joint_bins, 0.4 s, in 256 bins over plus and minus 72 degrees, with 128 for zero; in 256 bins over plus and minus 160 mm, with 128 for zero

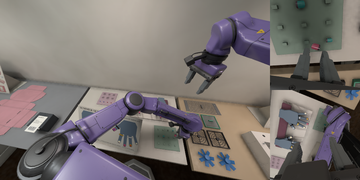R joints 138 23 62 83 97 112 -122, 498 -97 422, -1 0 -100, -71 -71 1, 60. L joints 84 -17 67 61 -61 -82 12, 430 -165 39, 0 0 -100, 100 0 0, 24. Torso joints 809. Base. Camera 124 31 705, 63 27 -73, 40 -92 0

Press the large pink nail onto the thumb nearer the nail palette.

128 128 128 128 128 128 128 163 127 128 127 127 128 129 127 65 128 128 128 128
